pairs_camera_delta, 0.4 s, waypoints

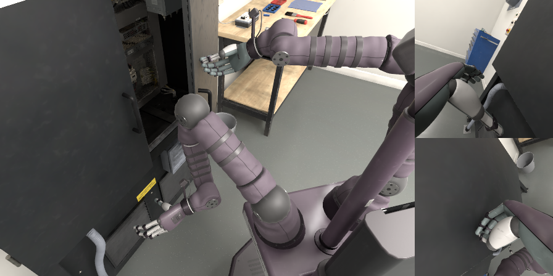R -10 -245 841, -96 27 -4, -5 -4 100, 0, tips 14 45 136, 23 45 141, 4 45 140, -12 46 136, -28 49 121. L -226 286 993, -82 11 56, 40 -59 70, 114, tips 15 25 137, 21 -110 140, 3 -109 141, -12 -110 136, -28 -111 118. Camera 1739, -1 -71 -71

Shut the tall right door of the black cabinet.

R: position x=-97 y=-15 z=+17 rotation rx=-0.1 ry=-0.6 rz=+0.8 thumb thumb_x=+0 thumb_y=-7 thumb_z=+2 index index_x=-1 index_y=+1 index_z=+1 middle middle_x=+0 middle_y=+1 middle_z=+0 ring ring_x=+0 ring_y=+0 ring_z=+0 little little_x=+0 little_y=+0 little_z=+0 | L: position x=+0 y=+2 z=+0 rotation rx=-0.1 ry=-0.1 rz=-0.2 thumb thumb_x=+0 thumb_y=+0 thumb_z=+0 middle middle_x=+0 middle_y=+0 middle_z=+0 ring ring_x=+0 ring_y=+0 ring_z=+0 little little_x=+0 little_y=+2 little_z=+1
